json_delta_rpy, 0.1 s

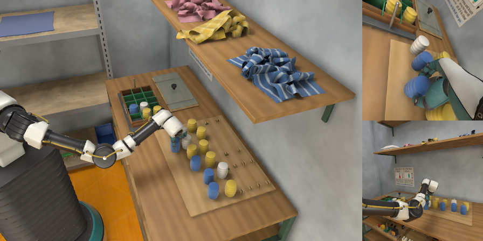R 535 -547 64, 0 0 -100, 90 43 0, 44, tips 15 14 124, 24 74 126, 7 73 125, -10 41 62, -21 40 56. Base. Camera -306 -1186 1116, 62 44 -65, 59 -81 0

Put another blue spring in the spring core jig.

{"arm": {"position": {"x": 0.0, "y": 0.0, "z": 7.0}, "grip": 0.31, "ring": {"ring_x": 0.0, "ring_y": 0.0, "ring_z": -1.6}, "little": {"little_x": -0.4, "little_y": -0.2, "little_z": -1.6}}}
